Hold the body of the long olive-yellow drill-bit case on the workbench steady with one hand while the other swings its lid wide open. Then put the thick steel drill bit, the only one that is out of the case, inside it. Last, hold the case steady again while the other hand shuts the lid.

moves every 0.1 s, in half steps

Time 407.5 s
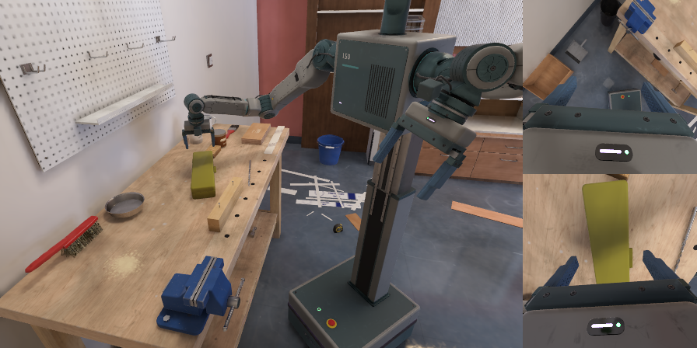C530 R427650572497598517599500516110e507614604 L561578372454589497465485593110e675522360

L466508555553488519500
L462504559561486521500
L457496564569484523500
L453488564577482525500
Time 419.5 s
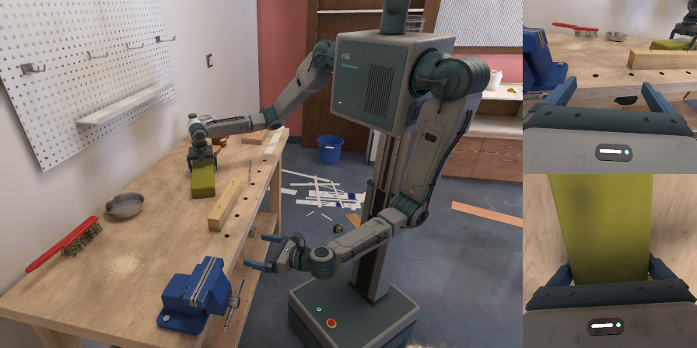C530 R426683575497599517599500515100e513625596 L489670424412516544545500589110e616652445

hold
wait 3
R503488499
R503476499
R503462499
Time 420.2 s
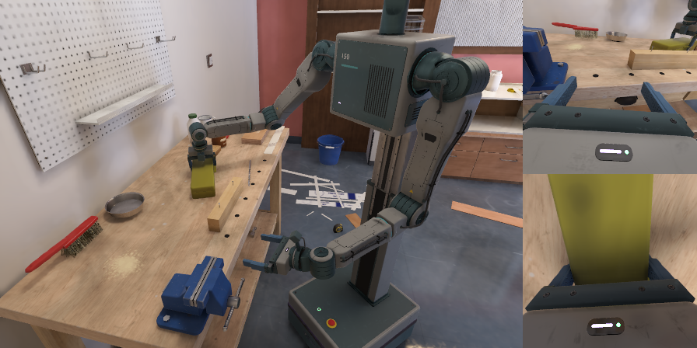C530 R426682575497598517599500515100e513625596 L489670424412516544545500589110e616652445

R504450497
R504450497
R504458497
R503472499
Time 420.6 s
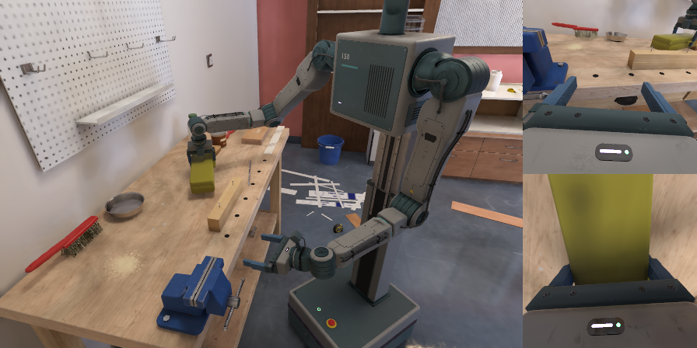C530 R426675575497598517599500515100e512623598 L489670424412516544545500589110e616652445

hold
hold
hold
R504470493
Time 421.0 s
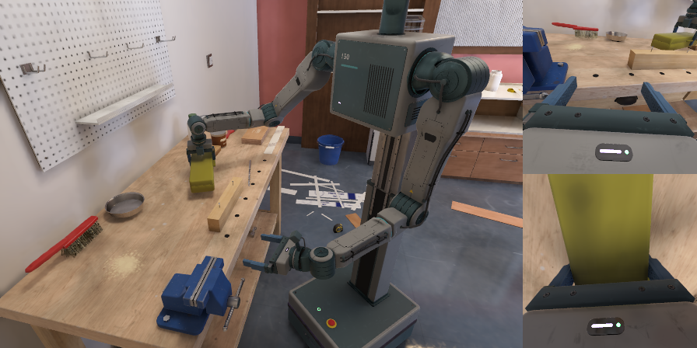C530 R426675575497598517599500515100e512622599 L489670424412516544545500589110e616652445

R504444482498496499500
R501416462498492499500
R500408442498486499500
R498418419499482502500
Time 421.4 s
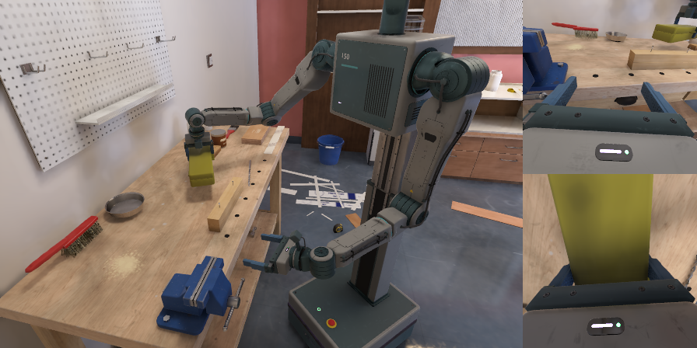C530 R426663569497599517598500520100e510621598 L489670424412516544545500589110e616652445

R498440396500478500500
R499460381498474499500 L503498499
R498472374498472499500
R496478373497472501500
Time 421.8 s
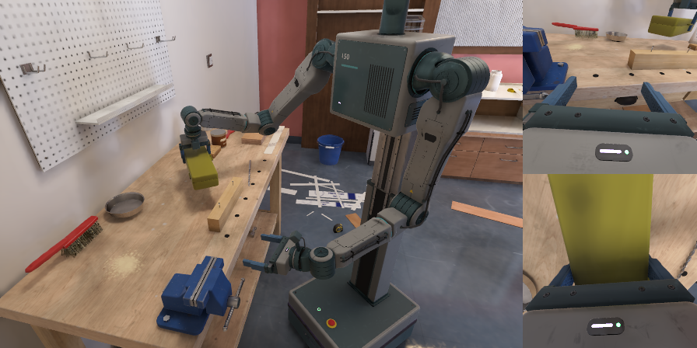C530 R425657550494598516594500535100e506626584 L489670424412516544545500589110e616652445

R498482374497472501500
R498484374497472501500
R498488374498472499500
R499490372498472499500
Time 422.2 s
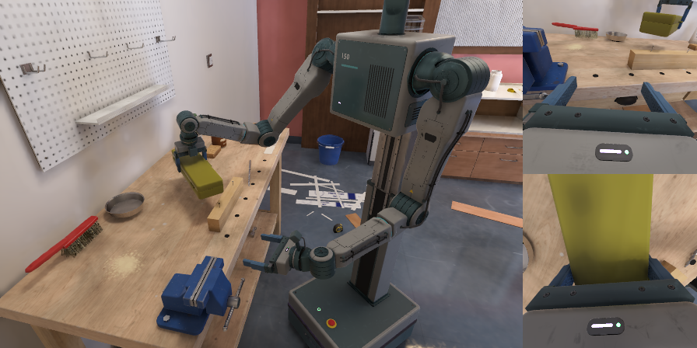C530 R424656529492599515587500550100e504631563 L489670424412516544545500589110e616652445

R497492371498472499500
R497494371497470501500
R498494374497470501500
R498496374497470501500
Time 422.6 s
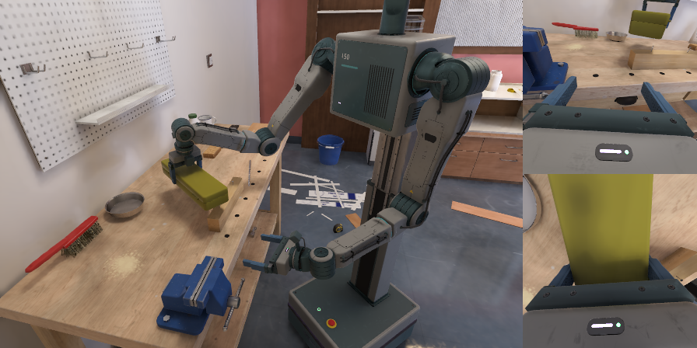C530 R422656508489599513577500564100e504632543 L489670424412516544545500589110e616652445

R498498374498472499500
R499500372498472499500
R499504372498472499500
R500506373498470499500
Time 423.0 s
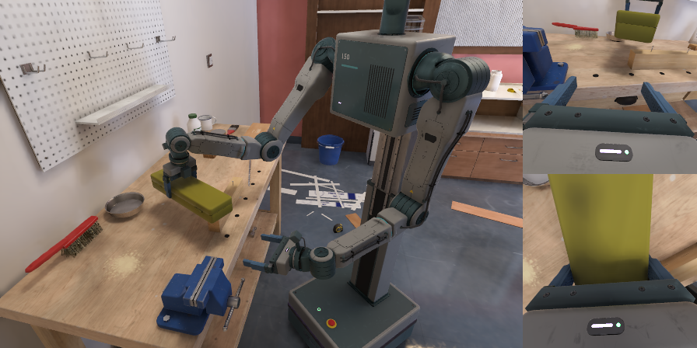C530 R421657487487599511565500576100e505630525 L489670424412516544545500589110e616652445

R499508375497470501500
R499516377497472501500
R499526381497474501500
R500548397498478499500
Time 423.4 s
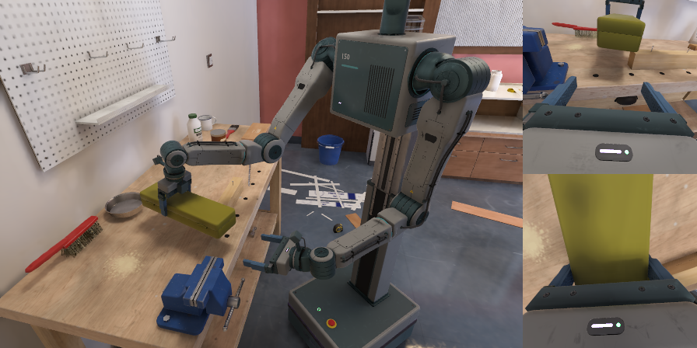C530 R421661467485598509552500585100e505624510 L489670424412516544545500589110e616652445

R501570418498482499500
R502584445498486499500
R503582468
R503570486498496499500
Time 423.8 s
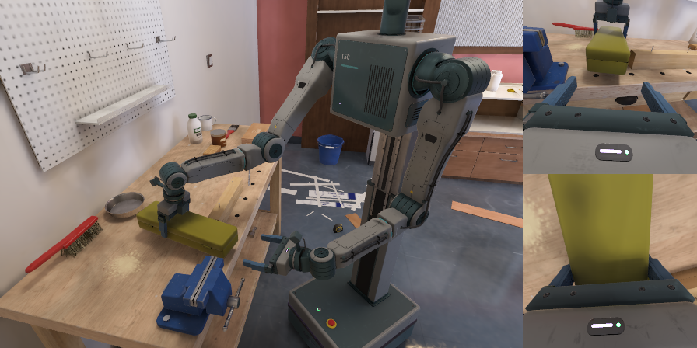C530 R420675457484598508546500589100e505620504 L489670424412516544545500589110e616652445

R502554496 L496500504
R502536501 L462516514
R503526504500500500510 L429532523
R503514504 L430530524
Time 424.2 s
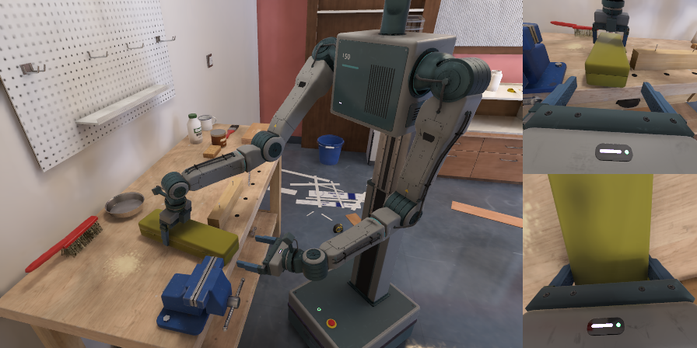C530 R420682456484598508545500589100e504619503 L482674426412515545545500589110e611651446

hold
L488504505498500499500
R505496503500500500500
hold
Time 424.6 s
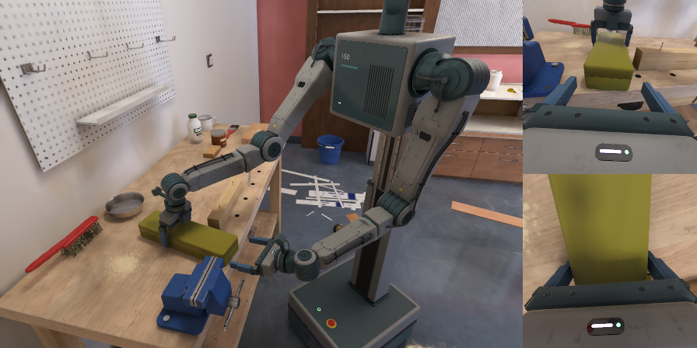C530 R420683457485599508545500589110e504619503 L479675427412516545545500589110e606651446

R504494500
R504478500
R505456498
R513430497
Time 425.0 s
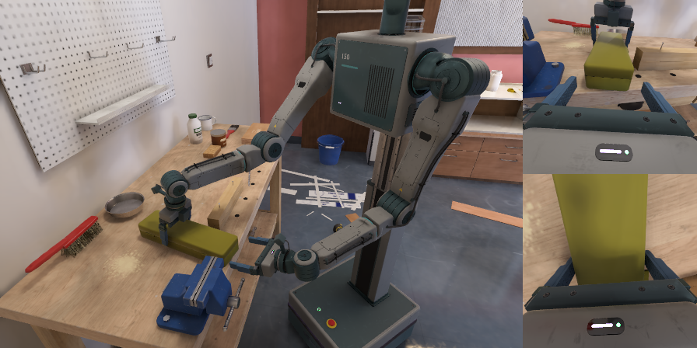C530 R421679456485599508545500589110e504619503 L479676427412516545545500589110e606651446

R518414495497500501493
R525422499489500504500 L504496502
R530442503478498505484
R533468510468496506500
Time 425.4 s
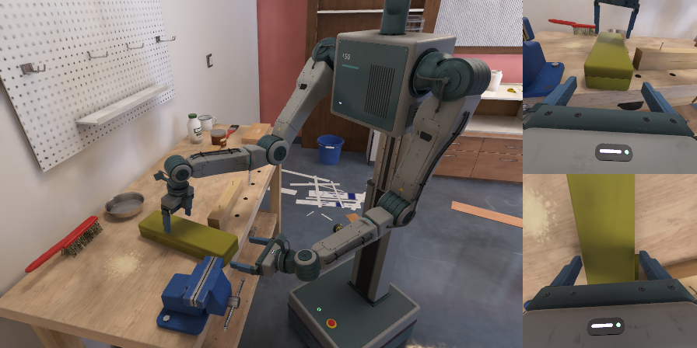C530 R425667456483599500545508589094e508623505 L479675427412516545545500589110e606651446

R533480514460496509488
R534488517457496510500
R534488517457496510493
R535488515457496510500
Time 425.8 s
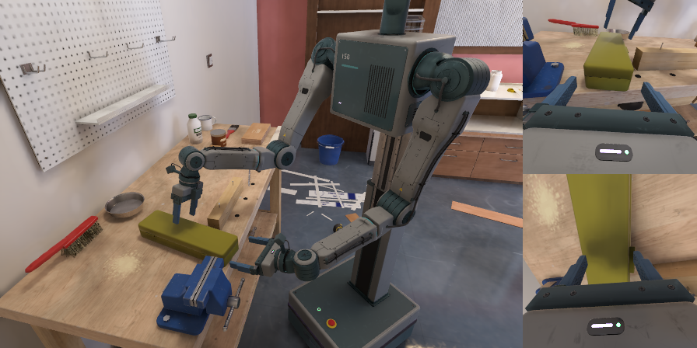C530 R430665458478595476541531586078e517634515 L479675427412516545545500589110e606651446

R535488515457496510500
R536488513455496509500
R535486515458496508500
R531486513463498506500
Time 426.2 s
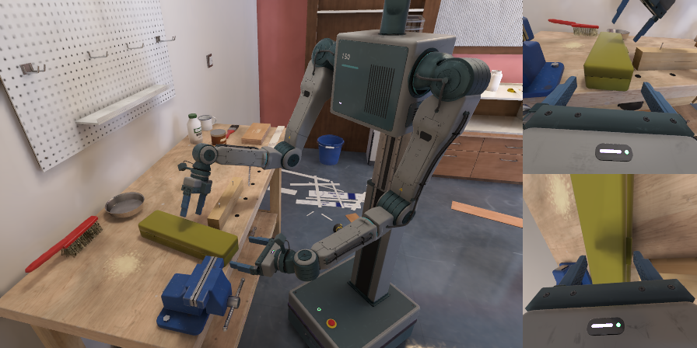C530 R435664461474585454537553576078e524642529 L479675427412516545545500589110e606651446

R526488511471498505500
hold
hold
hold
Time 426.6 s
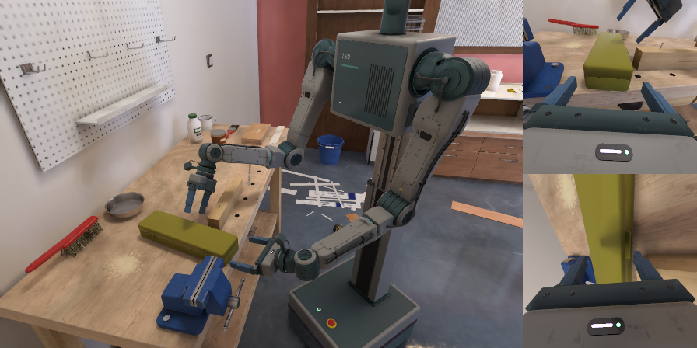C530 R438663462472579445536561570078e528645536 L479675427412516545545500589110e606651446

hold
hold
hold
hold
hold
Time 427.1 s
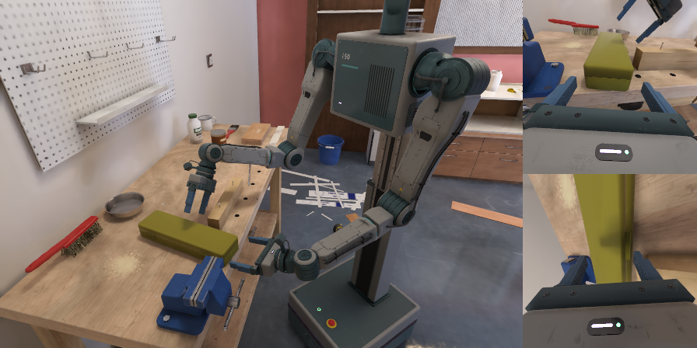C530 R438663462472579445536561570078e528645536 L479675427412516545545500589110e606651446

R501498503
hold
hold
hold
R500516496 L494508504
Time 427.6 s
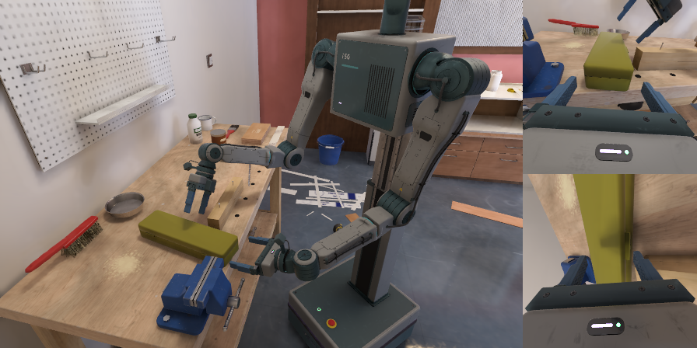C530 R437663462472579445536561570078e528645536 L479675427412516545545500589110e606651446

R497536487 L483518507
R493552479 L470530512
R489554472 L463536515
R489544472 L461530516
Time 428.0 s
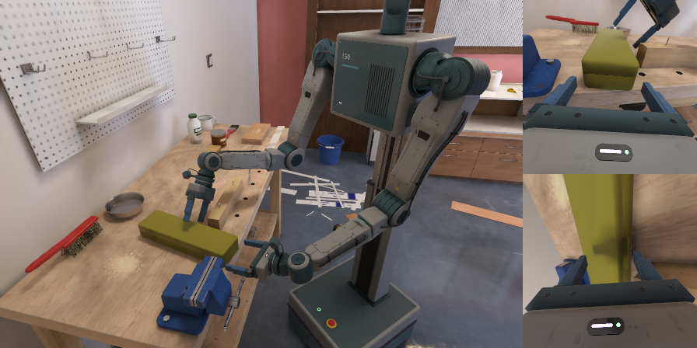C530 R436671459473579445536561571078e528645534 L474681429412516545545500589110e601650445

R492530476 L464518518
R497516487 L472508515
L480502513
L489500508
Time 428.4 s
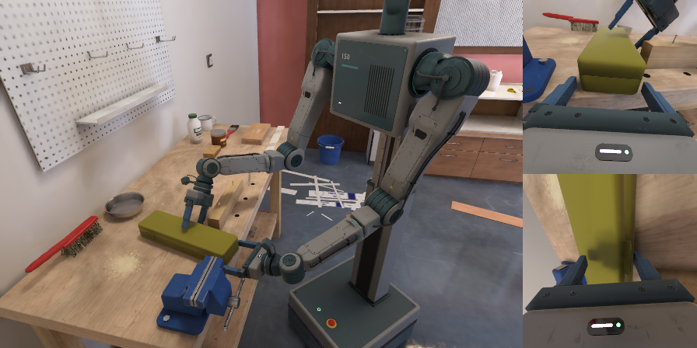C530 R435675456472579445536561570078e528644531 L469683432412516545545500589110e596648446

hold
hold
L500498500500502500482
hold
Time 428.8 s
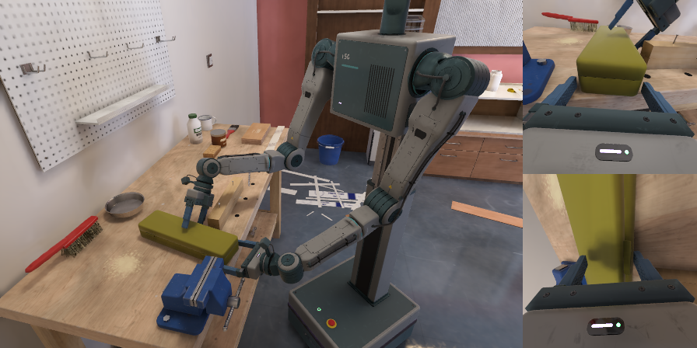C530 R435675456472579445536561570078e528644531 L468683432412516545546500589110e595648446

hold
hold
hold
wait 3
R499478497 L504496500500500500490
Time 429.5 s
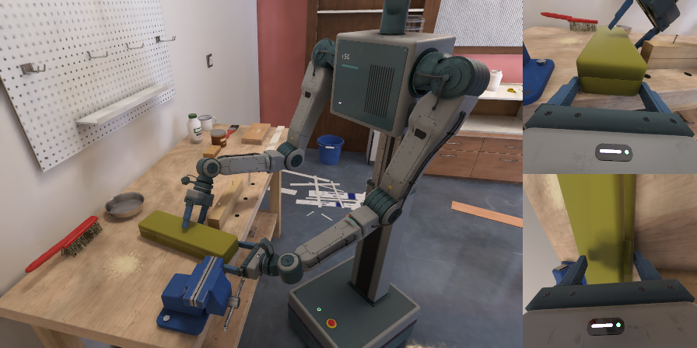C530 R435675456472579445536561570078e528644531 L468683432412516545546500589099e594648445

R497458492
R494432486499500502500
R491420478499500502497
R486414466
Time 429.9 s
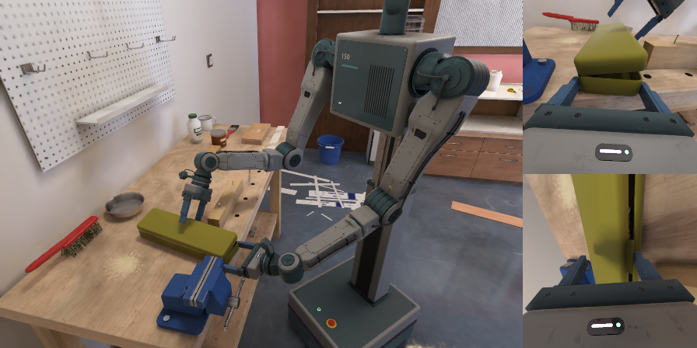C530 R434666455472579445536561570078e526643529 L468683432412516544545500589099e595648446

R479418452
R474426440497500501491
R468438433497500501479
R465454427
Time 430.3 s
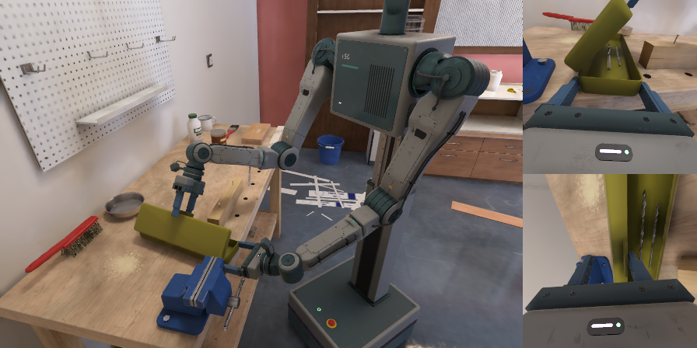C530 R430654446472578445536562570054e520638521 L468683432412516544545500589099e595648446

R464466424497500501496
R467482432
R477488448
R493476483
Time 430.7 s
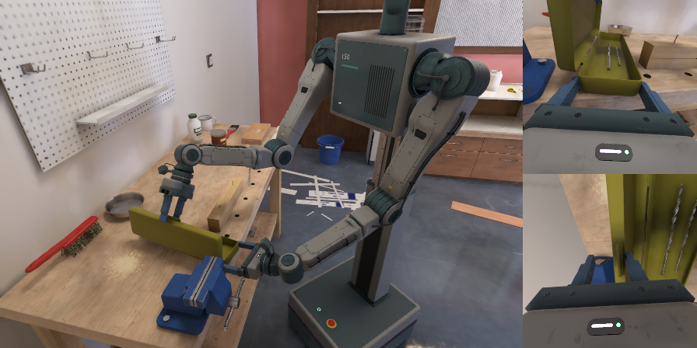C530 R423651434472578444535563569050e514631511 L468683432412516545545500589099e595648446

R511456519500502500500
R530450562504510500500
R543460597509518495496
R554480621512528493500
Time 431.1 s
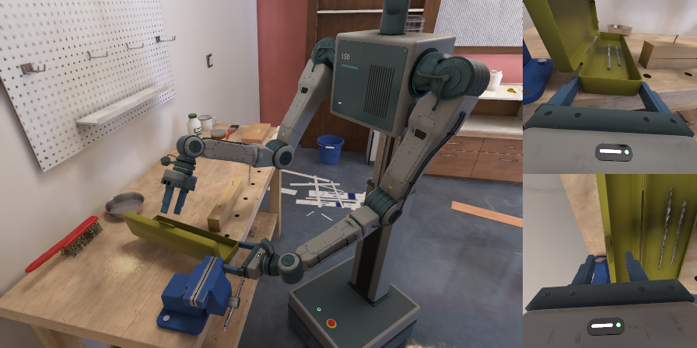C530 R427644441470579447539561569050e516633514 L468683432412516545545500589099e595648445

R558496631516532490494
R559508634518534491500
R559514634518534491500
R558518636518534491500
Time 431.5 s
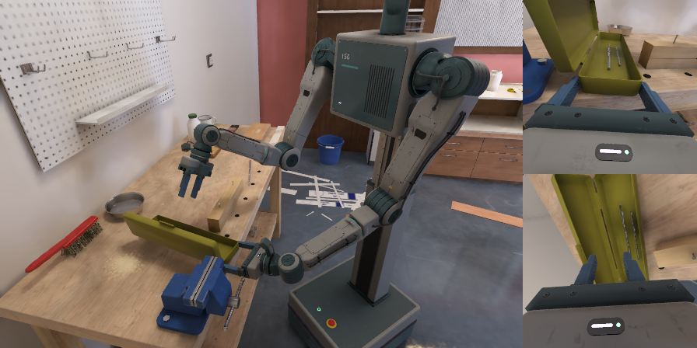C530 R436644462465585460554553565044e523641525 L468683432412516545545500589099e595648445

R559522634519534489495
R560524635519534489500
R560526635519534489500
R560528635516534490500
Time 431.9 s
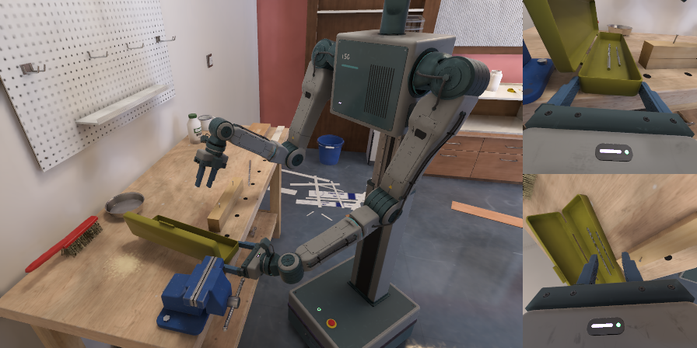C530 R445648484464590475569543558039e530646539 L468683432412516545545500589099e595648445

R559530634518534491496
R560532635518534491500
R561534633519534489500
R561534633517534488500
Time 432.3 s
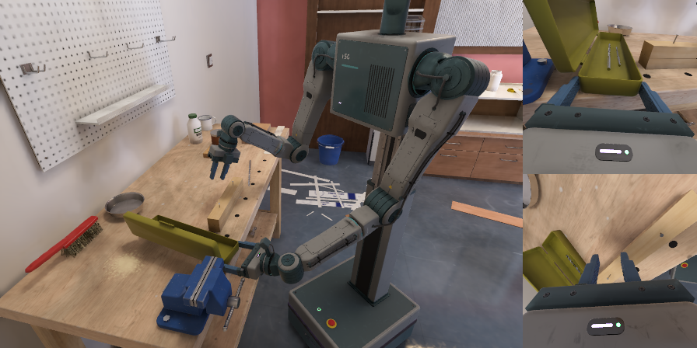C530 R455654506466593491581534547035e537648557 L468683432412516545545500589099e595648445

R560534630517534488497
R560536630518534491500
R561538629518534491500
R561540629518534491500
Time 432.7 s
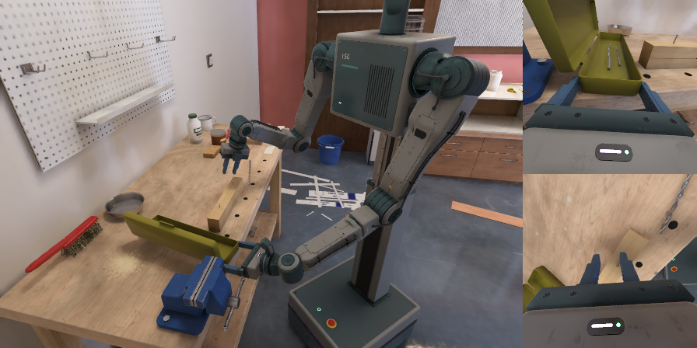C530 R464660528471595507591526533032e542646579 L468683432412516545545500589099e595648445

R562540627516532490500
R560542626516532490500 L502498501
R561546624516532490500
R560550623518532491500
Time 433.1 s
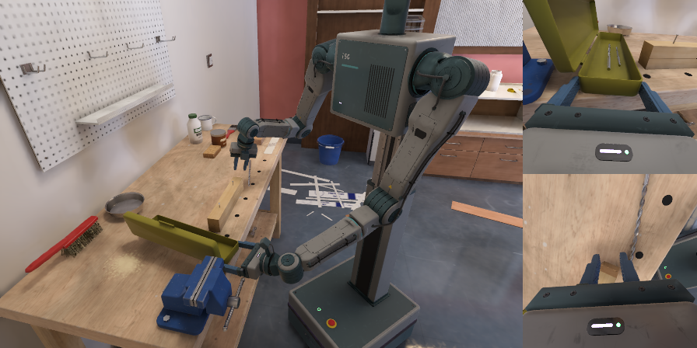C530 R474668549479596520597518517032e547637601 L468683432412516545545500589099e595648445

R558550618515530492500
R551544601514526494500
R540532578510520494500
R526518546506512496500
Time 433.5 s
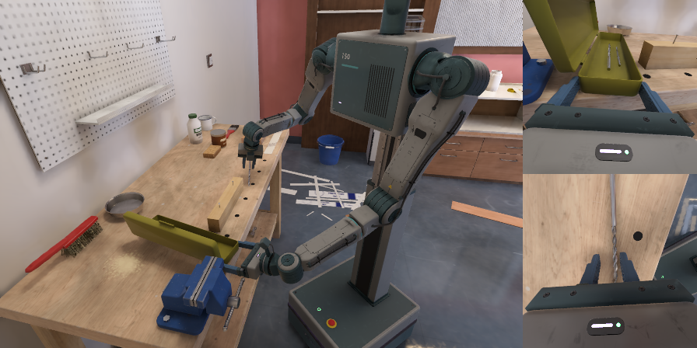C530 R482676567487594531599513503032e551626616 L468683432412516545545500589099e595648445

hold
R506500505
hold
hold
hold
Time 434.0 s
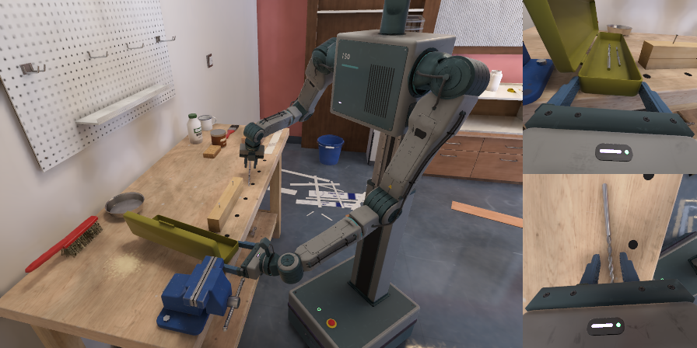C530 R484677570488594532599512501032e551624619 L468683432412516545546500589099e594648445

hold
R501498498
hold
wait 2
R501510503500502500497
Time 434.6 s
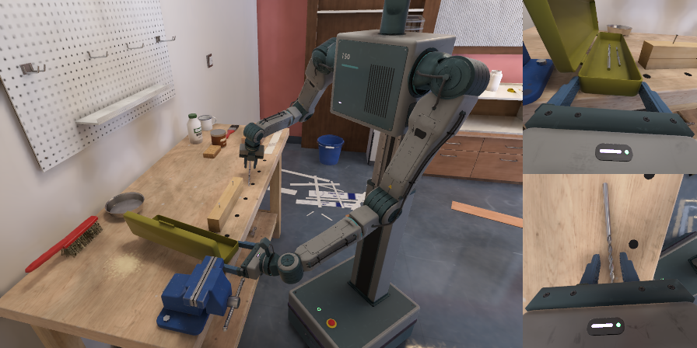C530 R484677570488594532599512501032e551624618 L468683432412516545546500589099e594648445

R499522506500504500500
R499532511
R498534513
R498530513
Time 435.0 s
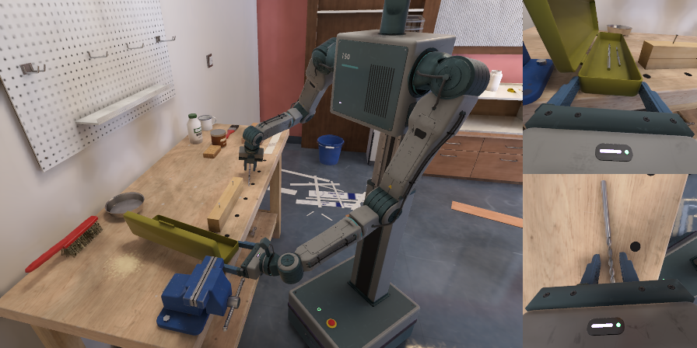C530 R483682571489594532599512499029e553625617 L468683432412516545546500589099e594648445

R500524509
hold
R502504501
R502502501500500500471
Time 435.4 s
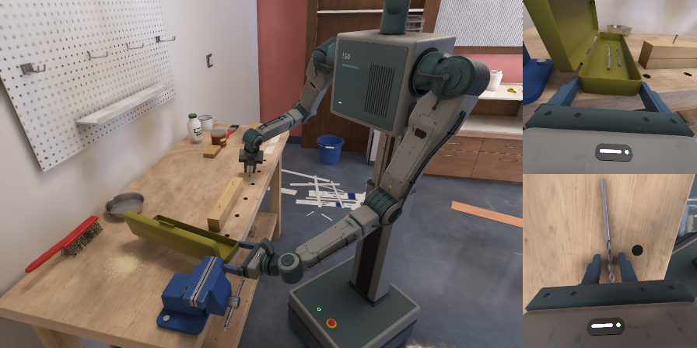C530 R483685572489594532599512499029e554626617 L468683432412516545546500589099e594648445

hold
hold
hold
R500498500
R500490500
